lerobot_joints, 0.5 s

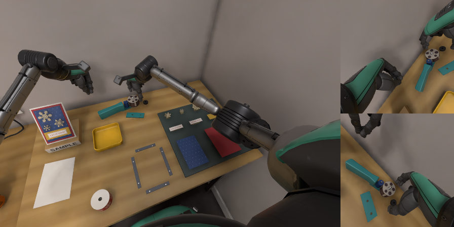R joints 52 17 -44 71 30 -63 20, 644 -85 85, 1 1 -100, 97 25 1, 70, tips 15 4 124, 24 89 125, 7 90 125, -10 40 66, -22 39 59. L joints 58 18 -39 69 38 -69 7, 658 103 146, 0 0 -100, -93 37 1, 0, tips 14 -44 124, 24 -51 125, 6 -52 125, -10 -40 63, -21 -39 56. Torso joints 287. Base. Camera 110 -30 557, 59 -26 -76, -37 -93 3
{"right_j1.pos": 52.2, "right_j2.pos": 17.0, "right_j3.pos": -44.1, "right_j4.pos": 70.6, "right_j5.pos": 29.6, "right_j6.pos": -63.3, "right_j7.pos": 20.0, "right_grip.pos": 73, "right_thumb_x.pos": 15.0, "right_thumb_y.pos": 4.2, "right_thumb_z.pos": 124.1, "right_index_x.pos": 23.7, "right_index_y.pos": 89.1, "right_index_z.pos": 125.0, "right_middle_x.pos": 6.6, "right_middle_y.pos": 89.7, "right_middle_z.pos": 124.9, "right_ring_x.pos": -9.7, "right_ring_y.pos": 39.9, "right_ring_z.pos": 66.0, "right_little_x.pos": -21.7, "right_little_y.pos": 39.3, "right_little_z.pos": 59.4, "left_j1.pos": 57.8, "left_j2.pos": 17.6, "left_j3.pos": -39.4, "left_j4.pos": 69.3, "left_j5.pos": 37.9, "left_j6.pos": -69.1, "left_j7.pos": 6.9, "left_grip.pos": 0, "left_thumb_x.pos": 14.4, "left_thumb_y.pos": -44.0, "left_thumb_z.pos": 123.9, "left_index_x.pos": 23.5, "left_index_y.pos": -50.6, "left_index_z.pos": 125.4, "left_middle_x.pos": 5.9, "left_middle_y.pos": -52.4, "left_middle_z.pos": 124.5, "left_ring_x.pos": -9.7, "left_ring_y.pos": -40.2, "left_ring_z.pos": 63.1, "left_little_x.pos": -21.0, "left_little_y.pos": -39.3, "left_little_z.pos": 56.5, "t1.pos": 286.6, "forward.pos": 0.0, "left.pos": 0.0, "turn_left.pos": 0.0}

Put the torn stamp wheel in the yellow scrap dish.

{"right_j1.pos": 54.4, "right_j2.pos": 10.4, "right_j3.pos": -45.5, "right_j4.pos": 56.8, "right_j5.pos": 27.9, "right_j6.pos": -55.4, "right_j7.pos": 18.0, "right_grip.pos": 73, "right_thumb_x.pos": 15.1, "right_thumb_y.pos": 4.1, "right_thumb_z.pos": 124.0, "right_index_x.pos": 23.6, "right_index_y.pos": 89.3, "right_index_z.pos": 124.9, "right_middle_x.pos": 6.6, "right_middle_y.pos": 89.8, "right_middle_z.pos": 124.9, "right_ring_x.pos": -9.7, "right_ring_y.pos": 39.9, "right_ring_z.pos": 66.1, "right_little_x.pos": -21.6, "right_little_y.pos": 39.3, "right_little_z.pos": 59.5, "left_j1.pos": 58.3, "left_j2.pos": 18.4, "left_j3.pos": -38.4, "left_j4.pos": 68.5, "left_j5.pos": 40.4, "left_j6.pos": -69.1, "left_j7.pos": 3.6, "left_grip.pos": 0, "left_thumb_x.pos": 15.9, "left_thumb_y.pos": -47.2, "left_thumb_z.pos": 123.2, "left_index_x.pos": 22.7, "left_index_y.pos": -47.9, "left_index_z.pos": 124.7, "left_middle_x.pos": 6.4, "left_middle_y.pos": -52.0, "left_middle_z.pos": 124.8, "left_ring_x.pos": -9.7, "left_ring_y.pos": -41.2, "left_ring_z.pos": 60.3, "left_little_x.pos": -21.0, "left_little_y.pos": -40.3, "left_little_z.pos": 54.5, "t1.pos": 286.5, "forward.pos": -0.1, "left.pos": 0.1, "turn_left.pos": 0.0}
